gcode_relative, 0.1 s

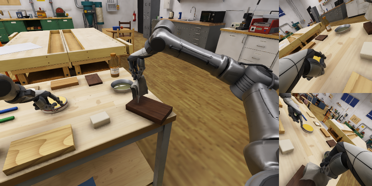R 683 -311 162, 2 1 -100, 87 49 3, 0, tips 17 40 134, 25 52 135, 7 54 135, -11 52 132. L 711 74 61, -6 -12 -99, -89 45 0, 0, tips 27 -85 102, 31 -119 132, 5 -44 70, -11 -40 64. Camera 135 -43 449, 76 -39 -52, -46 -89 0

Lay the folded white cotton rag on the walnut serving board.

T1 G91 G1 X-1.2 Y-1.8 Z-0.1 A0.0 B0.0 C0.0 S0.4
T2 G91 G1 X0.0 Y-0.1 Z0.0
